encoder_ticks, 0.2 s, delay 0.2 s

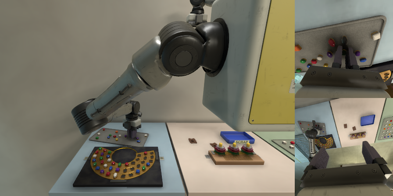R joints 124 4 -99 67 124 -97 63, 525 46 569, 0 0 -100, 0 -100 0, 94. L joints 25 50 -41 91 53 -83 -9, 468 387 21, 0 0 -100, -58 -81 0, 13. Torso joints 420. Camera -340 317 456, 97 -2 -25, -2 -100 1
3458,2089,919,2808,3455,940,2761,94,2330,2612,1582,3086,2655,1105,1941,13,420

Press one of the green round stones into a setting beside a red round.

3457,2089,919,2807,3455,940,2760,94,2335,2623,1587,3107,2664,1089,1947,0,420
